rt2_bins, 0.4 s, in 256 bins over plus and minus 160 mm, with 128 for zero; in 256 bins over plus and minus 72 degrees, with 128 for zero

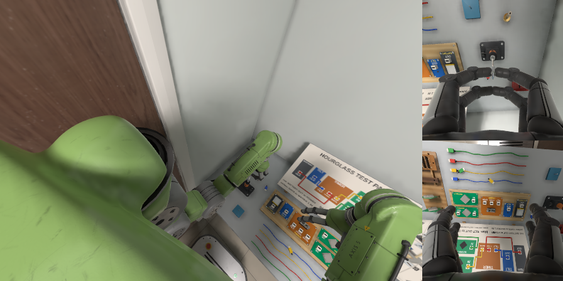R 417 -190 234, 0 0 -100, 0 100 0, 126, tips 18 -74 147, 18 74 147, -18 74 147, -18 -74 147. L 494 121 156, 0 0 -100, 18 98 0, 1, tips 19 9 130, 18 -8 130, -18 -5 129, -18 6 129. Base. Camera 91 51 832, 48 43 -77, 66 -75 0

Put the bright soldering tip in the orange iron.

0 128 128 128 128 128 128 0 128 128 128 128 128 128 128 128 128 128 128 128 128 127 123 128 128 128 255 128 128 128 128 128 128 128 128 128 128 128 128 128 128 128
